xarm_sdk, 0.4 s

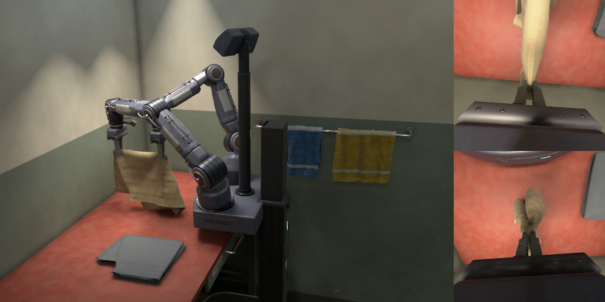R 371 -11 1106, 0 0 -100, 0 100 0, 5. L 590 -11 1107, 0 0 -100, 0 100 0, 11. Base. Camera -479 1758 1768, 27 -91 -32, -96 -28 -2
right.set_servo_cartesian([371.2, -11.3, 1106.3, 180.0, -0.1, -180.0])
right.set_gripper_position(35)
left.set_servo_cartesian([590.5, -11.1, 1107.2, -179.9, 0.1, 180.0])
left.set_gripper_position(82)
base.move(0.0, 0.0, 0.0)

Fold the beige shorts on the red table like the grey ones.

right.set_servo_cartesian([371.2, -11.3, 1106.8, 180.0, -0.1, -180.0])
right.set_gripper_position(10)
left.set_servo_cartesian([590.6, -11.2, 1107.3, -179.9, 0.1, 179.9])
left.set_gripper_position(46)
